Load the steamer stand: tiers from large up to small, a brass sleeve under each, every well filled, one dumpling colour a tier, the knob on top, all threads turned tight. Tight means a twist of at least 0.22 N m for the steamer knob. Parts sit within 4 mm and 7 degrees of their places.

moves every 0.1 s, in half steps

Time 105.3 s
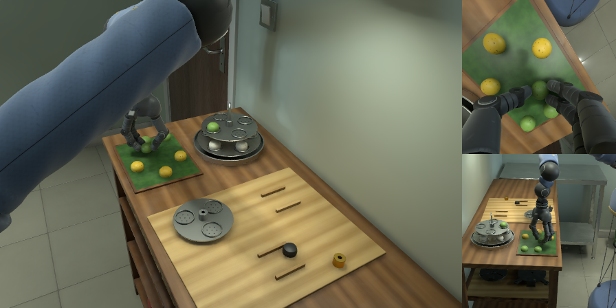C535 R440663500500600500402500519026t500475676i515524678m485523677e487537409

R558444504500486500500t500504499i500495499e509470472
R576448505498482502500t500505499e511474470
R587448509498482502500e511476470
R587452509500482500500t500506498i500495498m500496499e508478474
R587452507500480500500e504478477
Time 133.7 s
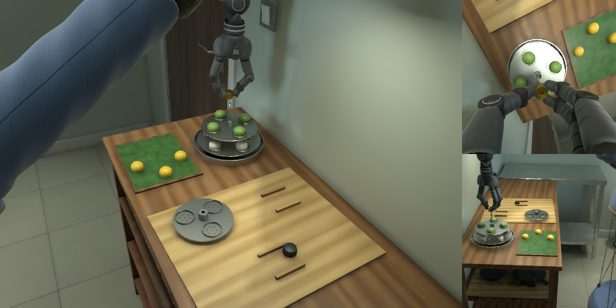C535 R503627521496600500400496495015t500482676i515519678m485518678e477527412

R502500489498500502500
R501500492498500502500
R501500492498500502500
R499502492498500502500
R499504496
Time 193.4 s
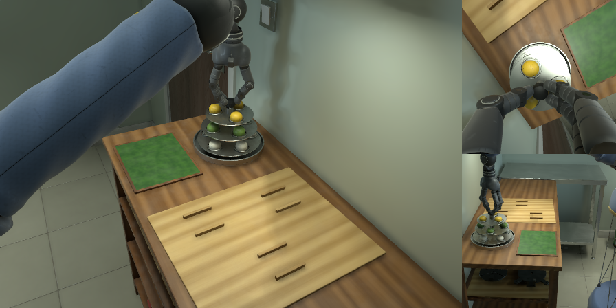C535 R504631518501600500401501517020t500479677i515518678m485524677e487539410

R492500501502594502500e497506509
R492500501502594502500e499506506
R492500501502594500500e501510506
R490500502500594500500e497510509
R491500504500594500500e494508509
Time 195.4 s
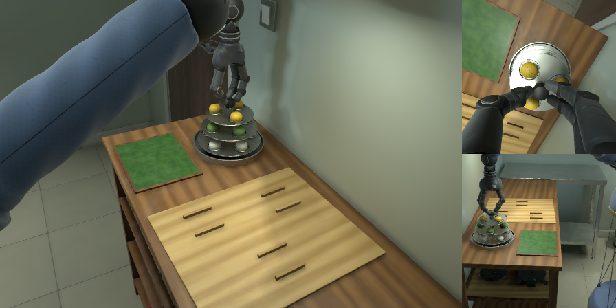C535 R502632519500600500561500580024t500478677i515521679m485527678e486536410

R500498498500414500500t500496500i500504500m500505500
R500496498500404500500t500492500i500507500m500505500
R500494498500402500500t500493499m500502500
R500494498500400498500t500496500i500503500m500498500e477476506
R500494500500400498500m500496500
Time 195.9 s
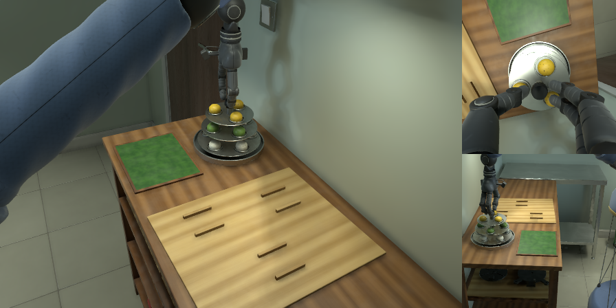C535 R503631519500600500473500596037t500470676i515528679m485530678e482529409

R498492500500400500500t500501500
R498494500500402500500e473476509
R500496500500402498500
R500496502500400498500
R498496502500400500500e469478510
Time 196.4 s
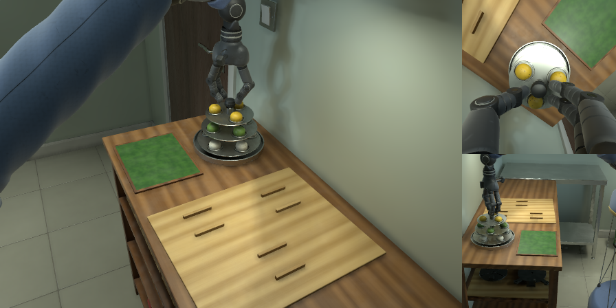C535 R503631519500600500406500534035t500471676i515528679m485528678e475521409

R498496502500402500500
R498496502500402498500
R498496502500402498500
R496496501500402500500e485494509
R496496501500404500500e497506507
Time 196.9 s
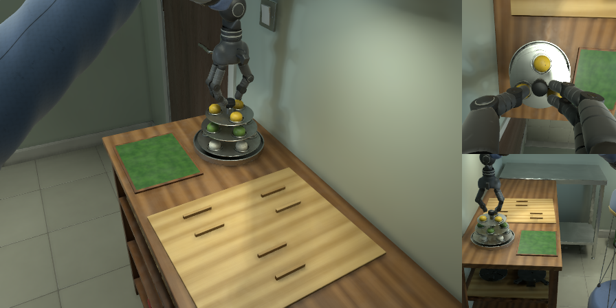C535 R503631520500600500417500444035t500471676i515528679m485528678e467514410

R498498500500406500500e501510508
R496498503500406500500e501512508
R494496503500406498500e501510508
R494496501500406498500e501510508
R494496499500406500500e499508508
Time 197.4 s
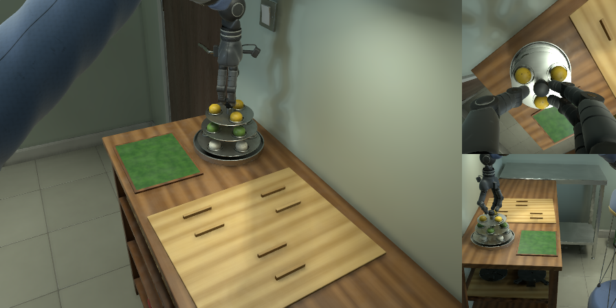C535 R503631520500600500492500400035t500471676i515528679m485528678e467514410

R494498499500406500500e499510508
R494498499500406498500e501510508
R494498499500406498500e501510508
R496500499498406500500e501510508
R495500497498406500500e501510508
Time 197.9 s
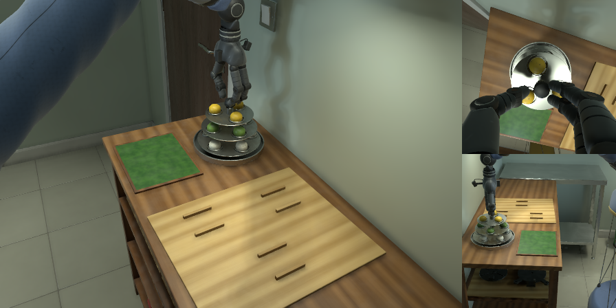C535 R502631520500600500573500432035t500471676i515528679m485528678e467514410

R496500499500406500500e501508506
R495500497500406500500e501508506
R495498497500420498500e501510508
R496496499500458498500
R496498501500488500500
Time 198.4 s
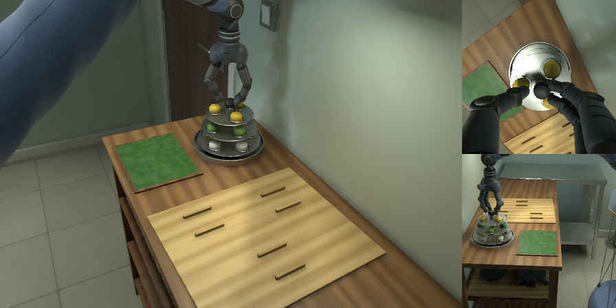C535 R502631519500600500599500489035t500471676i515528679m485528678e467514410

hold
hold
R498496498500502500500t500505500i500494499m500495500
R498498498e510518508
R498498500500504500500i500494499e510518508
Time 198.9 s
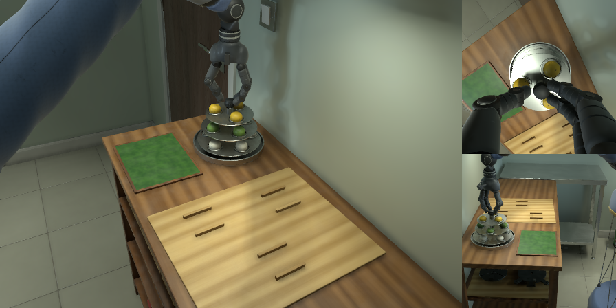C535 R502631519500600500599500488027t500475676i515523678m485525678e468514410

Rt500505500i500495500m500501500e506514509
R494498501500508500500i500501500m500502500
R494498499500514500500t500504500
R496498499500530500500t500504500
R496498501500548500500t500504500
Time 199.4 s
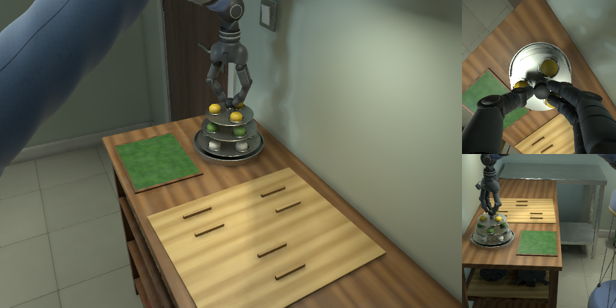C535 R502631520500600500595500470023t500480677i515524678m485527678e469516410

R498498502500572500500t500501500
R500500502500594500500t500501499i500497499m500496499
R498500500500602500500t500504498i500495498m500494498
R498498500500604500500t500507497i500493498m500492498
R498498500500604500500i500494499m500494499
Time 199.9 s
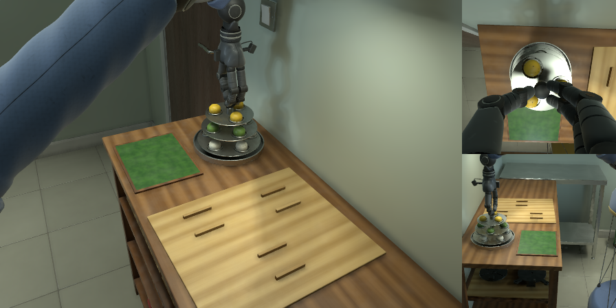C535 R503632520500600500536500407020t500481676i515523677m485525678e476524410

R498498498500604500500
R496498499500604500500m500496499
R496498499500602500500
R494500499500602500500
R494500499500604502500
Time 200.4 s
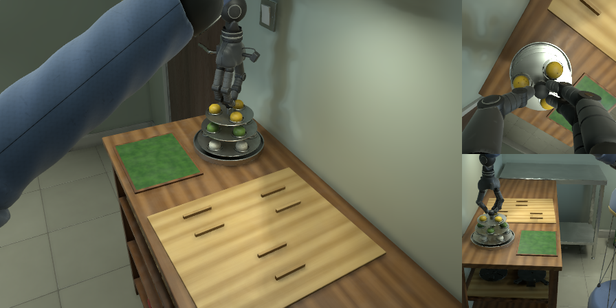C535 R504631520500600500442500419020t500480676i515522678m485524678e483533411

R493500497500602502500
R493500497500598500500
R494500499500596500500e506526509
R492500499500596500500e499516508
R492500499500594500500e499512506
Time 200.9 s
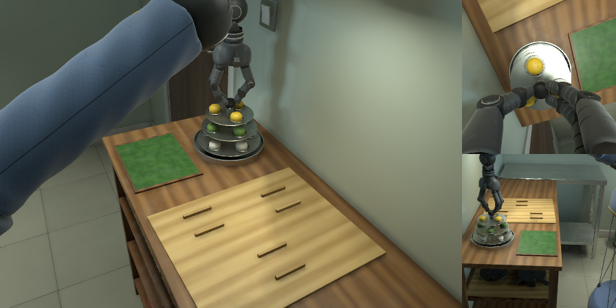C535 R504631519500600500400500499020t500479676i515521677m485523677e487539411

R492500499502594500500e501510506
R492500499502594500500e501508504
R492500499500594500500e497508505
R492500501500594500500i500498499m500499500e496510509
R492500501502594500500e497506509
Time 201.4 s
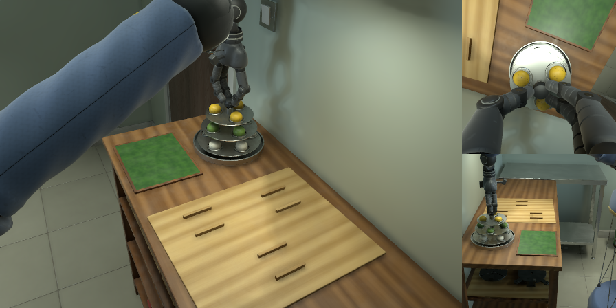C535 R504632518500600500437500577020t500480676i515521677m485523677e487539410

R492500501502594500500e499506504
R492500501502594500500e499508506
R490500502502592500500e497508509
R491500504502592500500e497508509
R492500503502594500500e497508509
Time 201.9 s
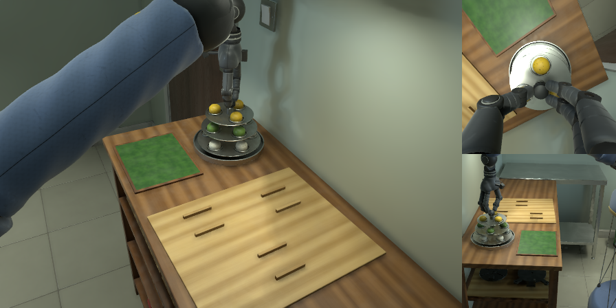C535 R503632518501600500521500598020t500480676i515521677m485524678e488539409

R492500503502594502500e497506509
R492500503502594502500e496506511
R492500503500572500500e494508511
R494500503500534500500
hold
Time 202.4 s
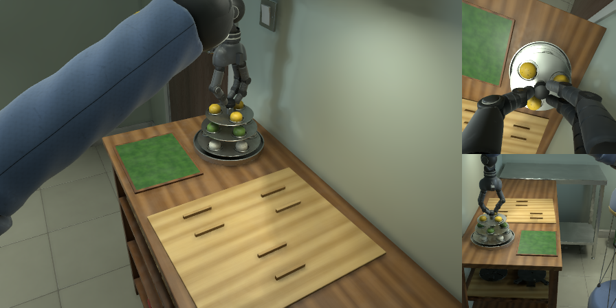C535 R502632518500600500573500568020t500481676i515522677m485524678e488539410

hold
R498498498500500500500
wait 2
R496498501
R498496498500500500500
hold
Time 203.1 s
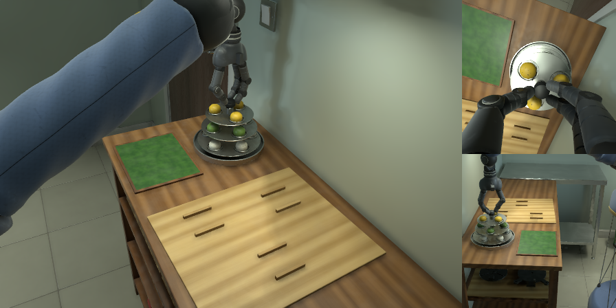C535 R502631518499600500574501568020t500481676i515523677m485525678e488539409

R498498498i500495499m500496499
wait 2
R496498501500498498500t500503499i500498499m500498499
R496498503500496498500t500499500i500501500m500501500e488498510
R496498503500488500500t500498500i500502500m500502500e483488509
R498498500500480500500t500497500i500503500m500503500
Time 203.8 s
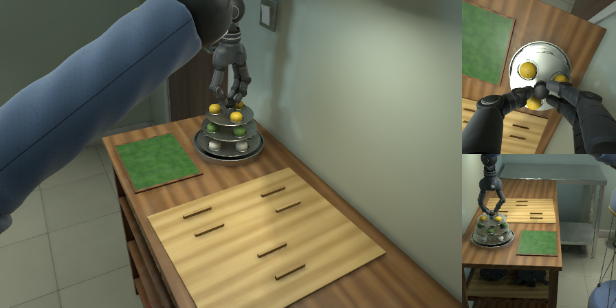C535 R502632518500600500571500571023t500479676i515523677m485525678e486537410

R498498500500456498500t500497500i500504500m500504500
R500498500500424500500t500497500i500502500
R500496500500406500500m500501500
R502494500500402500500m500499500
R500494500500400500500m500498500e477478508
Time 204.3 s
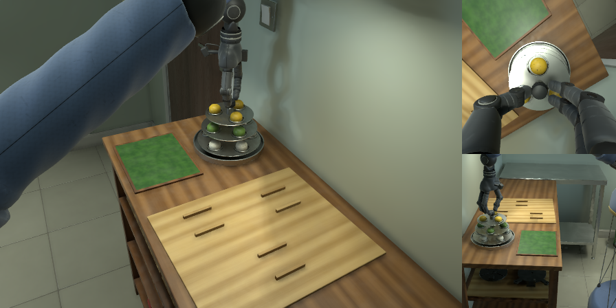C535 R503631519500600500509500600030t500475676i515526678m485529678e484532410

R500496500500400498500
R498494502500402498500
R501494504500402500500t500500499e472478511
R501494504500400500500
R496496503500400500500t500501499
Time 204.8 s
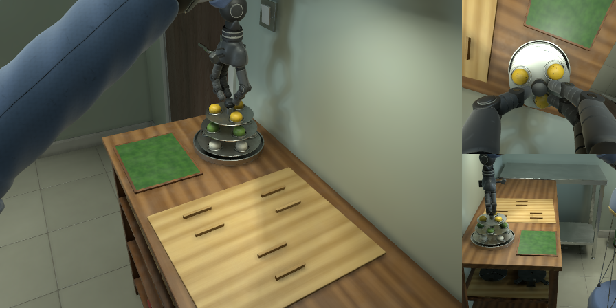C535 R504631519500600500424500565029t500475676i515526678m485527678e477524410

R496496503500400498500t500497500
R498496502500402498500e467478510
R496496503500402500500t500497501i500501500
R496496503500400500500t500498501
R496496503500402500500e479490510
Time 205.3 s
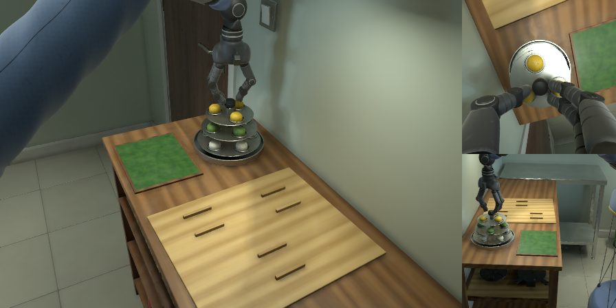C535 R504631520500600500403500476033t500472676i515527678m485527678e468516411

R494498503500404500500m500501500e491502508
R494498501500406500500e501508506
R494498501500406498500e501510506
R494496501500406498500e501510506
R494496499500406500500e499508506
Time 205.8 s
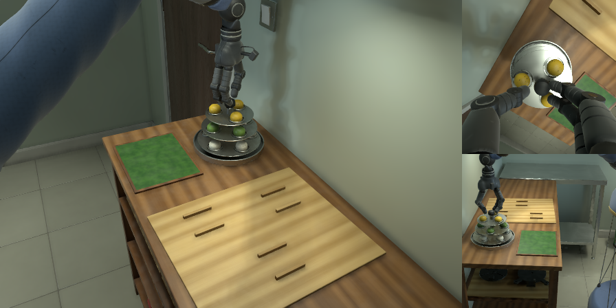C535 R503631521500600500459500409034t500471677i515528678m485528678e467515411

R496496499500406500500e499506506
R496498499500404498500i500500501e501510508
R494498499500404498500e501510508
R494498499500406500500e501508506
R495498497498406500500i500499500e501508506
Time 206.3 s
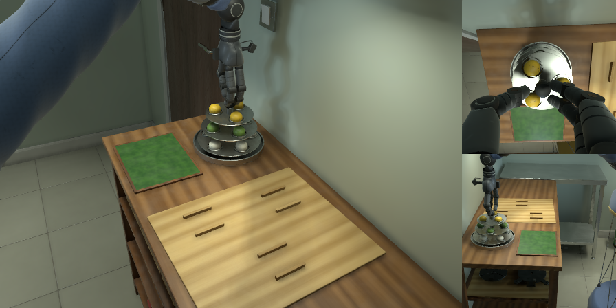C535 R502631521500600500547500412035t500471677i515528679m485528678e466514411

R495500497498406500500e503512508
R495500497500406500500e503508506
R497500496500406498500e503508504
R497498496500410498500e503510506
R496498499500442500500
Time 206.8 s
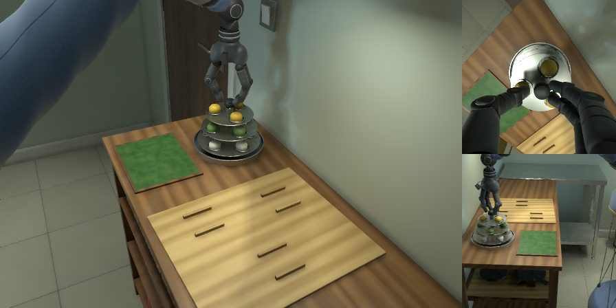C535 R502631520500600500598500480034t500471677i515528678m485528678e467514410

R498498498500478500500
hold
hold
R496498501500502500500t500503500i500496499m500497500e508516509
Rt500505500i500494499m500496500e510520510
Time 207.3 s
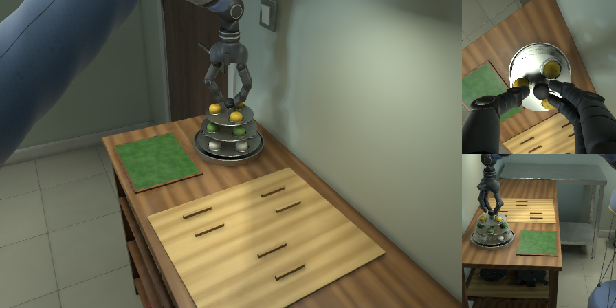C535 R502632520500600500599500490033t500472677i515527678m485528678e467514410

R498498498500504500500i500494500m500496500
R496498499500504500500t500505500i500495500m500501500
R496498501500508500500t500505500i500496500m500502500
R496498501500514500500t500505500i500499500
R496498501500530500500t500505500
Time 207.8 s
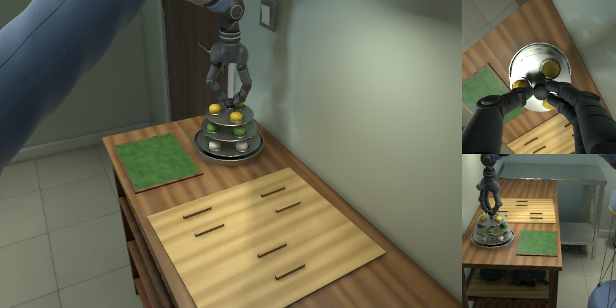C535 R502632520500600500599500483023t500479677i515521678m485528678e469515410

R496498501500548500500t500501500i500498500m500499500
R498498500500572500500t500503498i500496498m500496499
R500498498500594500500t500504498i500493498m500494499
R498498498500604500500t500505498m500493499
R496498499500604500500t500506498i500493498m500494499
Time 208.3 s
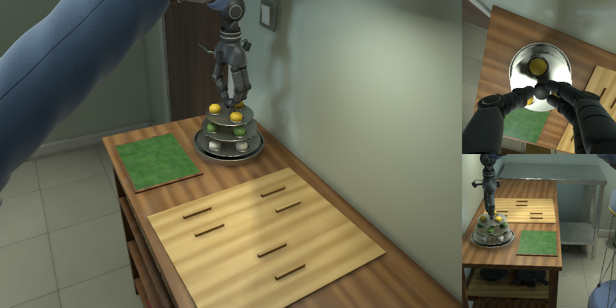C535 R503632520500600500562500422020t500481676i515521678m485526678e475522410

R496498499500604500500
R495498497500606502500i500494498m500496499
R493498497500606502500
R493500497500604500500
R491500497500604500500
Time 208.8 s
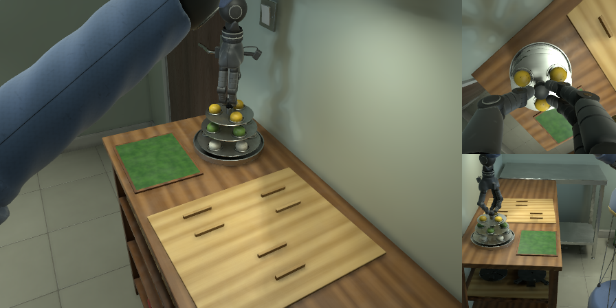C535 R504632520500600500469501405020t500480676i515520678m485525678e482531410

R492498499500604502500
R492500499500602502500
R490500500500600500500
R490500500500598500500e506528511
R490500502500596502500e500518510
